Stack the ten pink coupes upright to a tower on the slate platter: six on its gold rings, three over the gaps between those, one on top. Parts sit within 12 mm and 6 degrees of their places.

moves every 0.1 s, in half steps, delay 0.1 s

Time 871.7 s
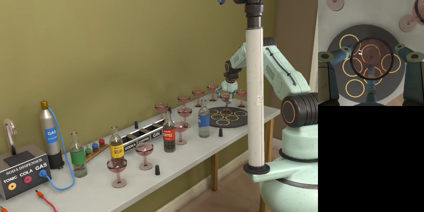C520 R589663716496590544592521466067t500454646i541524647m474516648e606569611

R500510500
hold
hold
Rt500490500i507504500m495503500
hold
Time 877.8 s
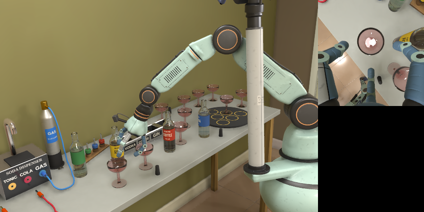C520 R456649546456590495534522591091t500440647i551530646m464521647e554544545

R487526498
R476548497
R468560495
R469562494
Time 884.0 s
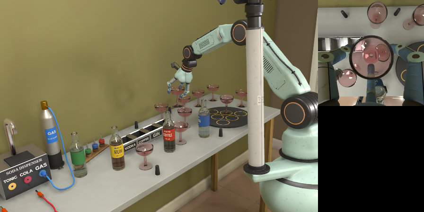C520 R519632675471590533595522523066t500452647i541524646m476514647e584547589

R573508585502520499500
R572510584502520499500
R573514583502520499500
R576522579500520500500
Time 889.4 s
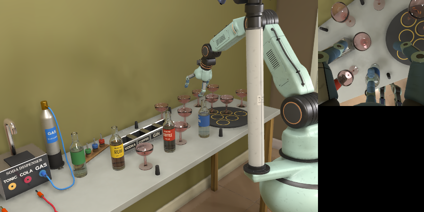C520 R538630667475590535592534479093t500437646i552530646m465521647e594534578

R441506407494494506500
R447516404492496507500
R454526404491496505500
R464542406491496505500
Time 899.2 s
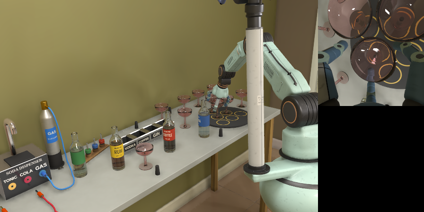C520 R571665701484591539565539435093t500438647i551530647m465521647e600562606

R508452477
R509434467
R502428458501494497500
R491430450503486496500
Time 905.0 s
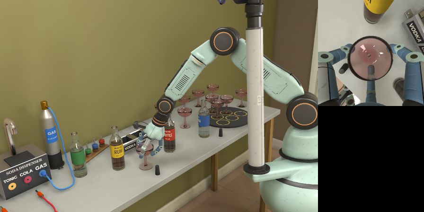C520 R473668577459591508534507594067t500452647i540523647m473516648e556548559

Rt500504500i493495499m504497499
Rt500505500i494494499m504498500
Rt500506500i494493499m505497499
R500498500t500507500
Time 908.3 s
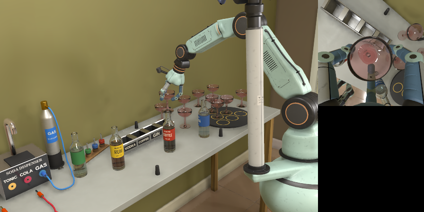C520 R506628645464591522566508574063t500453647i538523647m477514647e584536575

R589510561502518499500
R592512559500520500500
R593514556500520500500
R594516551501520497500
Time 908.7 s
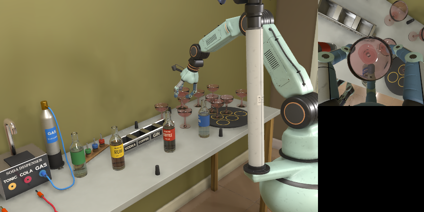C520 R523630657467591526575508565063t500453647i538523647m477514647e590535578

R598518549501520497500
R598518544502520499500
R598518541500520500500
R602516535500520500500
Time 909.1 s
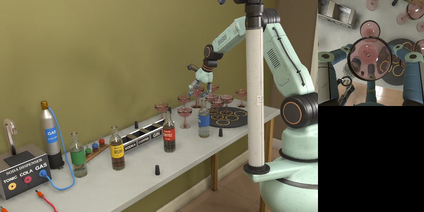C520 R544634668472591531584508554063t500453647i538523647m477514647e596535581

R604516527500520500500
R607514520502520499500
R605514517501520497500
R601522522499520498500
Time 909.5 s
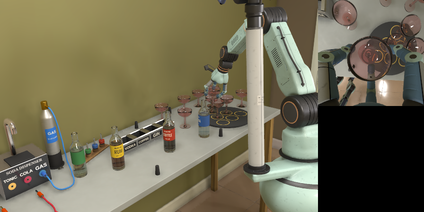C520 R569637674477591535592508539063t500453647i538523647m477514647e606534583

R597534531500518500500
R590546542500516500500
R578552550501516497500
R560552551501512497500
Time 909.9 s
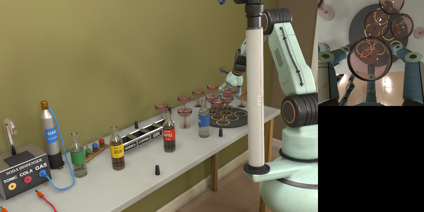C520 R587644681481591537596508528063t500453647i538523647m477514647e610537588

R549552546502510499500
R529540532
R514526517
R504512507
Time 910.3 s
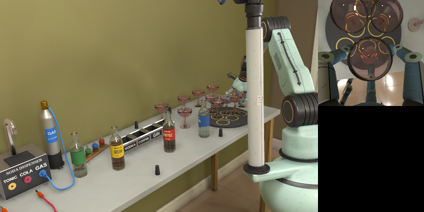C520 R598655691484591539597507522063t500453647i538523647m477514647e613547598

hold
hold
hold
R495504503
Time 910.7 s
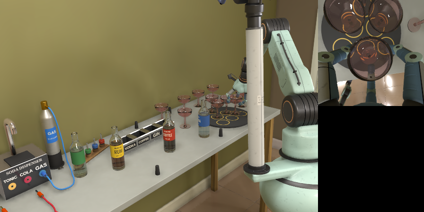C520 R598656691485591539597507522063t500453647i538523647m477514647e613547598

R490512508
R488524511
R486532512
R488530511
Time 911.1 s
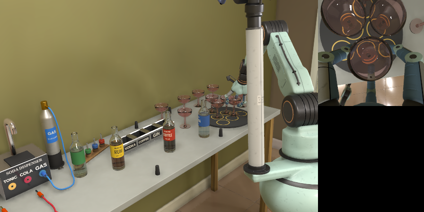C520 R596660693485591539597507521063t500453647i538523647m477514647e613550600

R492526507
R497518502
R500512500
hold
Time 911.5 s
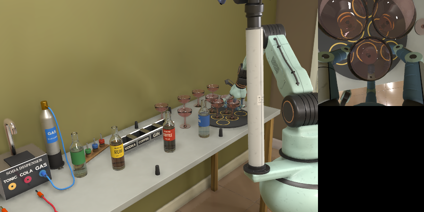C520 R595665694485591539597507522063t500453647i538523647m477514647e612554603

hold
Rt500490500i507504500m496502500
hold
Rt500490499i507504500m497502499
Rt500490499i507504500m496502500
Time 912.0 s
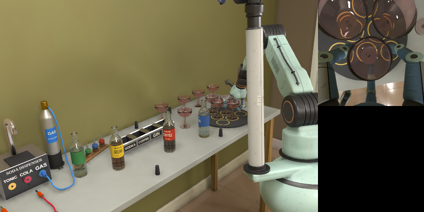C520 R595665694485591539597507522071t500447647i542524647m475515647e612554603

Ri507504500m496502500
Ri507504499m495502500
Rt500499500i504502499m496502499
Rm496502499
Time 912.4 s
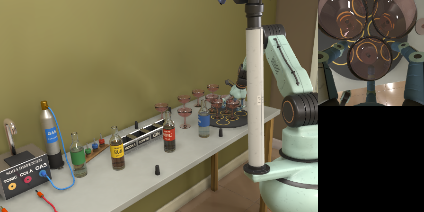C520 R595665694485591539597507522088t500437646i550529647m470517647e612554603

Rm495503500
hold
hold
Rm498501500
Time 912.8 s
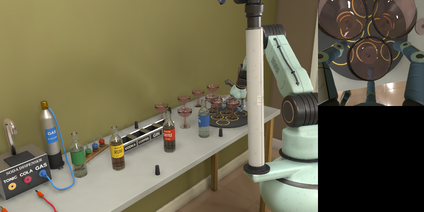C520 R595665694485591539597507522092t500437646i551530647m466520647e612554603

hold
R503492496
R504478491
R507456480500502500500
R508438473498504501500
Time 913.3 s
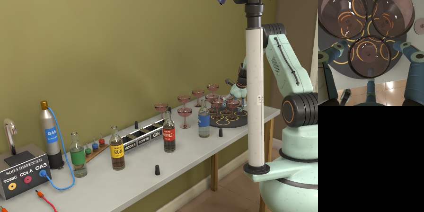C520 R596662693485591539597507521093t500437646i551530647m464521647e612550600

R504428470497508502500
R493430472497512504500
R463432475496518509500
R433436478494522515500
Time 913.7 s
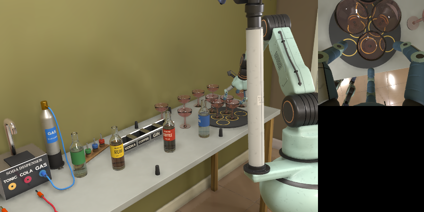C520 R596649687485591539598509516093t500437646i551530647m464521647e612542593

R413450484494522515500
R404464492494522515500
R399482499493520516500
R395492501493520516500
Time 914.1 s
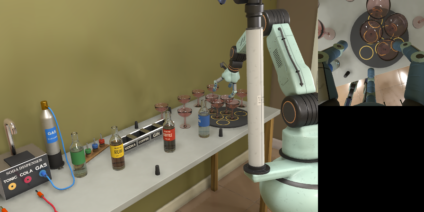C520 R579638684482591539598520499093t500437646i551530647m464521647e607537587

R394498502492520514500
R394502499492522514500
R395510492493522516500
R399518483493522516500
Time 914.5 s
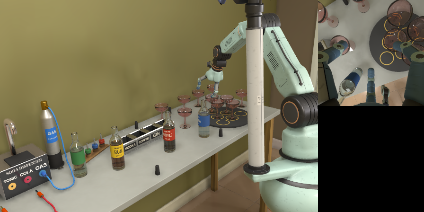C520 R553637684478591536593530480093t500437646i551530647m464521647e596543590

R410530470492522514500
R419542458492522514500
R435546456493520513500
R448546460492518511500
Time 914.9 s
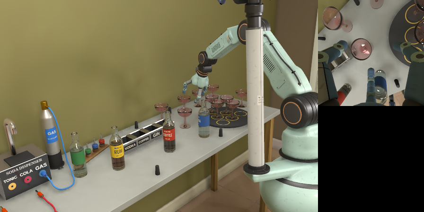C520 R534644676475591534585537463093t500437646i551530647m464521647e587546590

R466532476495514507500
R477520488497510506500
R491510496
R497504499
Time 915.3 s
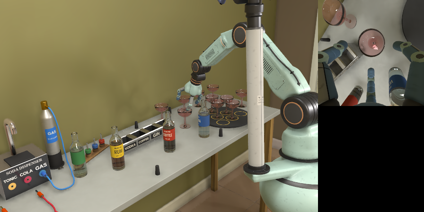C520 R527650672474590534579540454093t500437646i551530647m464521647e585548590

hold
hold
R498510505
R492526511
R487548518502500499500
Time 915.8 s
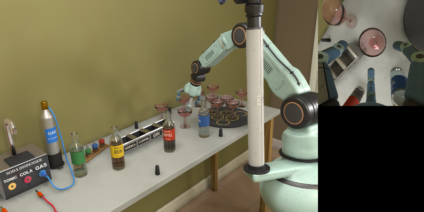C520 R527652672473590534579541454093t500437646i551530647m464521647e584550591

R481564524
R481564524
R486552519
R492536514
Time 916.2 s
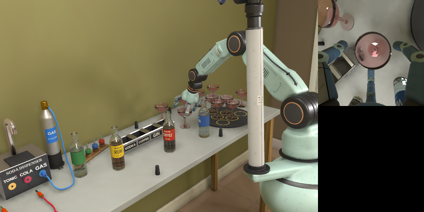C520 R523663677474590534579540454093t500437646i551530647m464521647e580559596

R493522508
R497510504
hold
hold
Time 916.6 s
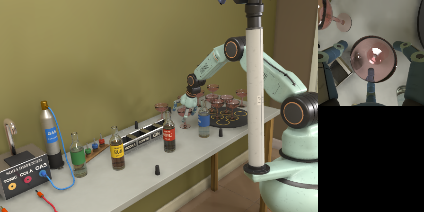C520 R522669679474590534579541454093t500437646i551530647m464521647e578564598

hold
Rt500512500i493496500m503498501
hold
Rt500512500i493496500
Rt500509500i493496500m504498501
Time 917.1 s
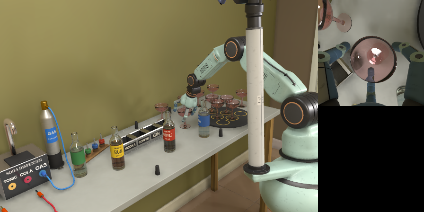C520 R522669679474590534579541454080t500448646i546527647m466519648e578564598

Ri493496500m504498500
Ri494496500m504497500
Ri494497500m505497500
Ri495497500m505497500
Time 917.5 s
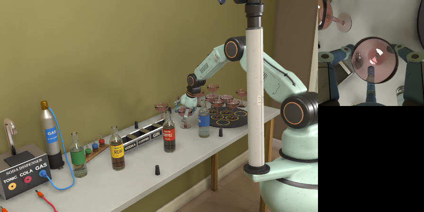C520 R522669679474590534579541454068t500454646i540523647m470518648e578564598

Ri495497500m505497500
Rt500501500i495496500m505497499
Rt500502500i495496499m505497499
Ri495496499m505497499
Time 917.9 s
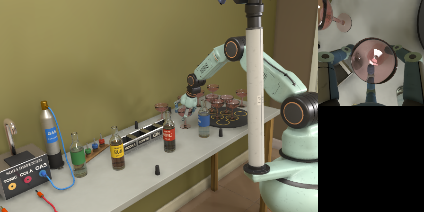C520 R522669679474590534579541454061t500454647i535521647m475514648e578564598

R500498500t500503500i495495499m505497499
R500488500500498500500t500504500m505498499
R502472499m505498499
R506446499
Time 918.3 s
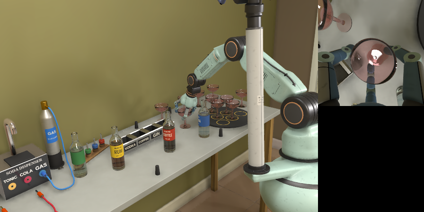C520 R522668679473590534579541454057t500454647i534520646m479512647e579563598

R513428499
R521428500499502498500
R525440500
R516466500
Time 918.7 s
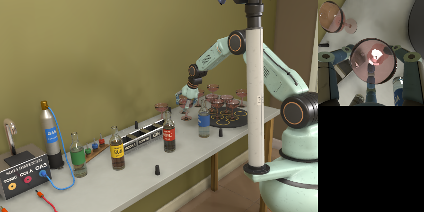C520 R525655679474590534579540454057t500455647i534520647m479512647e582555595

R504488500
hold
hold
R509486500500502500500
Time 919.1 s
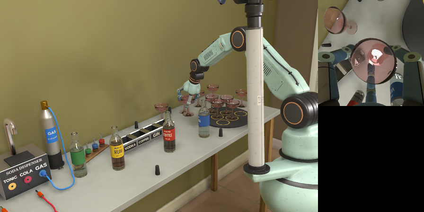C520 R526650679474590534579540454057t500455647i534520647m479512647e584553593

R523468501500504500500
R547452499500506500500
R571448495500510500500
R588460494500514500500
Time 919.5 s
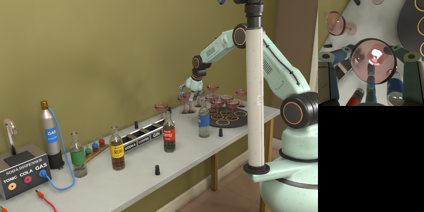C520 R532645679475590535578540452057t500455647i534520647m479512647e587548591

R595484493500516500500
R597510494500516500500
R595530493500516500500
R590546493500516500500
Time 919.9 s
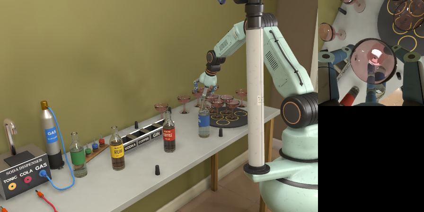C520 R554642677479590538571541443057t500455647i534520647m479512647e598539587

R582556496499516498500
R571560497499514498500
R555552499500510500500
R535540501500506500500
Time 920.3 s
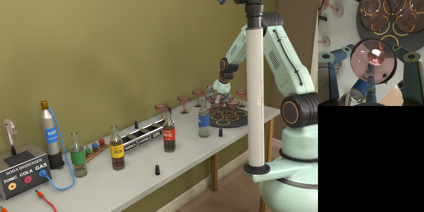C520 R569652676483590540565541436057t500455647i534520647m479512647e602540589

R517526502
hold
R500504500502502499500
hold
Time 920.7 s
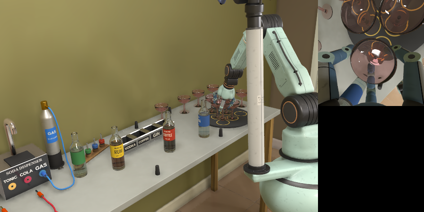C520 R574658677484590540563541434057t500455647i534520647m479512647e603542592

hold
R504508507
R506516515
R505528518
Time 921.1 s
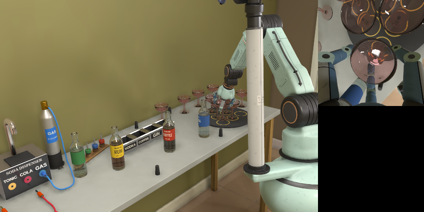C520 R575660677484590541563541434057t500455647i534520647m479512647e603544593

R505534513
R504528507
R502516503500500500500
hold
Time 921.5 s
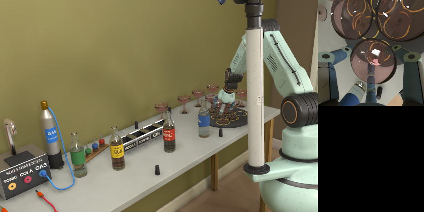C520 R575665680484590541563541434057t500455647i534520647m479512647e602547596

hold
hold
Rt500490500i507504501m497502499
hold
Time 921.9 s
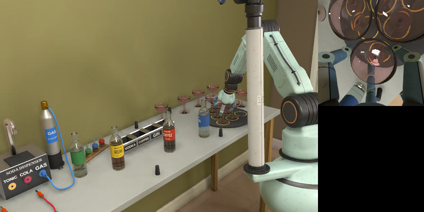C520 R576666680484590541563541434057t500455647i535520647m479512647e602548597

Rt500490500i507504501
R500502500t500490499i507504500m496502499
Ri507504500m495503500
Rt500494500i507504500m494503501
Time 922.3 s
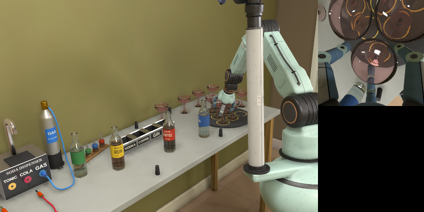C520 R576666680484590541563541434075t500442647i543524648m476515646e602548597

Ri506504500m494503501
Ri506503499m495503500
Rm495502500
Rm496502500
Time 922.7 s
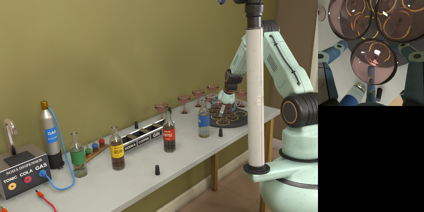C520 R576666680484590541563541434087t500438647i549528648m470518647e602548597

Rm496502500
Ri500501500
R501498497
R502490495
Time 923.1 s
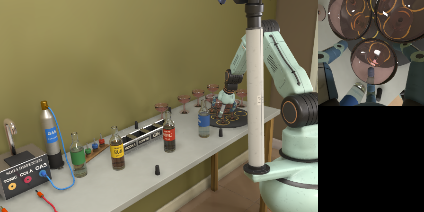C520 R576666680484590541563541434092t500438647i552530647m465520647e602548597

R502476487
R507452476
R511434466
R513436470501494497500
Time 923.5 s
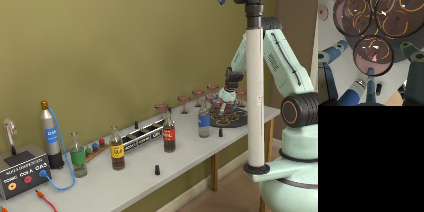C520 R577659676484590541563541434093t500437647i552530647m465520647e604540590

R513446479501488493500
R525452495499480487500
R537454509501472481500
R548458521500470479500
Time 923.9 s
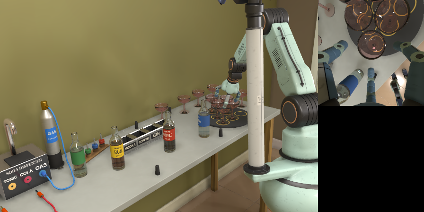C520 R581647673486591540573537442093t500437647i552530647m465520647e607534584

R553462530499470478500
R554470536499468478500
R556478542500468479500
R556486547498470480500
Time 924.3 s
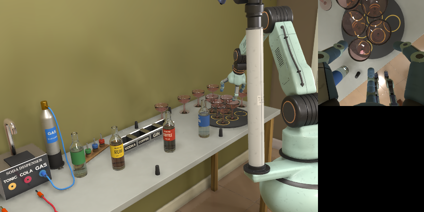C520 R591640678491592537588525459093t500437647i552530647m465520647e610534585

R552494549498470480500
R551498551497468481500
R551500554497468481500
R550502552497468481500
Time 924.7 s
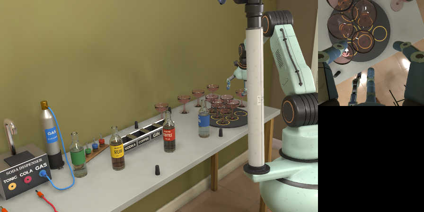C520 R605638690497594533598509484093t500437647i552530647m465520647e614542594

R547504547496470484500
R537504537498476488500
R524502526498484492500
R511500512
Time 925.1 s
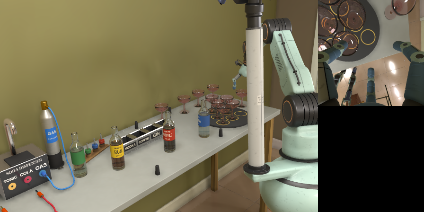C520 R614639700500595530600498504093t500437647i552530647m465520647e616549600

hold
R500500500502500499500
hold
hold
